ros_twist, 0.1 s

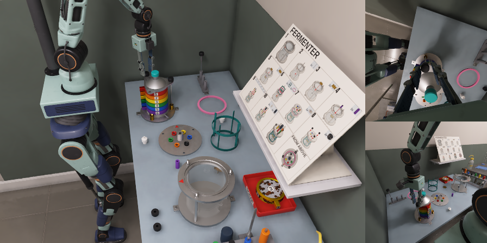R 331 129 214, 0 0 -100, 85 52 0, 35. Base. Camera 235 -1204 1065, 15 73 -67, 98 -20 0

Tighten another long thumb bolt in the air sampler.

twist: {linear: {x: 0.005, y: -0.002, z: -0.005}, angular: {x: 0.00, y: 0.00, z: 2.22}}
gripper: {position: 0.035}
cmd_vel: {linear: {x: 0.000, y: 0.000}, angular: {z: 0.00}}
